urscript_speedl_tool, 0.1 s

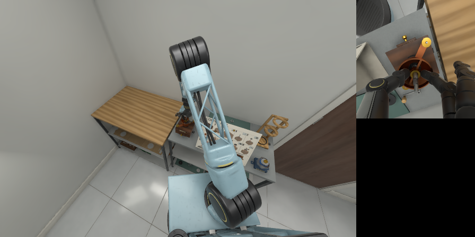R 71 836 683, -2 100 5, -66 -5 75, 25, tips 0 -26 175, 30 101 174, 0 22 177, -30 98 175. Base. Camera 986, 0 77 64, 100 0 0

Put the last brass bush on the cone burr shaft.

speedl(in_tool([0.000, 0.000, 0.000, 0.00, 0.00, 0.00]), a=5)
rq_move(198)
set_thumb([0.000, -0.023, 0.006])
set_index([0.000, 0.000, 0.000])
set_middle([0.000, 0.021, 0.007])
set_ring([0.000, 0.000, 0.000])
set_base([0.000, 0.000, 0.00])
